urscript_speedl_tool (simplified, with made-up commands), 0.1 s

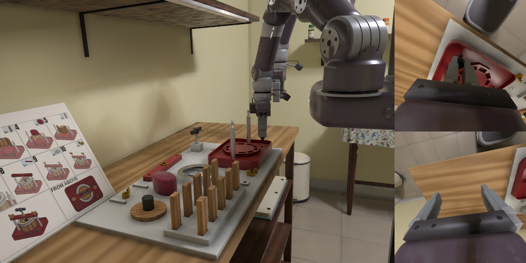R 352 193 1345, 0 100 0, -42 0 -91, 94. L 229 287 1096, 0 100 1, -12 1 -99, 16. Base. Camera 1222, -1 24 97, 100 5 0

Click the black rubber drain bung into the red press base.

right: speedl(in_tool([0.000, 0.000, 0.000, 0.00, 0.00, 0.00]), a=5)
right: rq_move(0)
left: speedl(in_tool([-0.003, 0.006, 0.021, 0.00, 0.00, 0.00]), a=5)
left: rq_move(255)
set_base([0.000, 0.000, 0.00])
